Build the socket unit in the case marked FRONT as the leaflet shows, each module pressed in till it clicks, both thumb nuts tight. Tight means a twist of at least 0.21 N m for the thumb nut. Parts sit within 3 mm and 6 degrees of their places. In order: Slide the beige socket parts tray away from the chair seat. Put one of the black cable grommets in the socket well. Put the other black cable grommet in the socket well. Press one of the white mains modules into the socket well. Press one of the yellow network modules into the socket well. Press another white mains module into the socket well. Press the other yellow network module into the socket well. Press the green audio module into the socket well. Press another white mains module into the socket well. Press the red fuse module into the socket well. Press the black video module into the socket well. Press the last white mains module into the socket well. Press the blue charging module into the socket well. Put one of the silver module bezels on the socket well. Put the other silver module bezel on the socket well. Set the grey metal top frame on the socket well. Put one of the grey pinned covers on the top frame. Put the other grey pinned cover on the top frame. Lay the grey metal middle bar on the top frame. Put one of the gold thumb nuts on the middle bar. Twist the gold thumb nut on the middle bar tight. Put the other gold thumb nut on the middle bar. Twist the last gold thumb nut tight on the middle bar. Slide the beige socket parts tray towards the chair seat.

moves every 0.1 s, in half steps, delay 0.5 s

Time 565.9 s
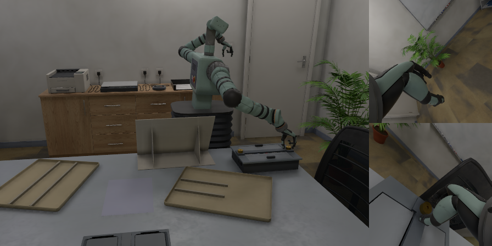C518 R642661639500600499600500501022t512515604i513563605m506537562e558585613 L587562867500600500401500489034t512493605i512428605m505463562e502555873

Rt500504500i500496500
Rt500504500i500496500
hold
Rt500499500i499500500
Rt501512497i501488497m500500499
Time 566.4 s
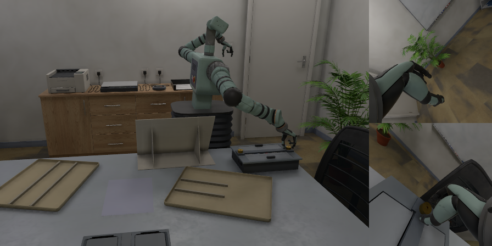C518 R643661639500600499600500502019t513517604i513562605m506537562e558585613 L587562867500600500401500489034t512493605i512428605m505463562e502555873

Rt502524491i503476491m500500497
Rt504533485i506469485
R498498501500502500500t504531486i506470486m500500497
R500498503500514500500t504532486i506469485m500500497
R500496503500528500500t504531486
R501496504500534500500m500500497
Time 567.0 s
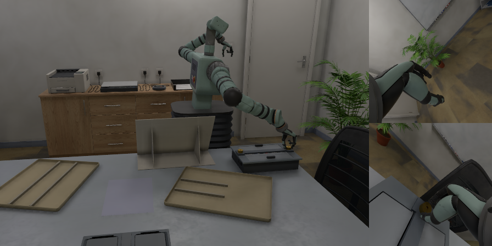C518 R643661639500600499600500502013t513522604i513557605m506536562e558585613 L587562867500600500401500489034t512493605i512428605m505463562e502555873

R501496504500536500500t506531486
R501496504500536500500
R501496504500536500500t509531486i505471486m500500498
R501496504500538500500
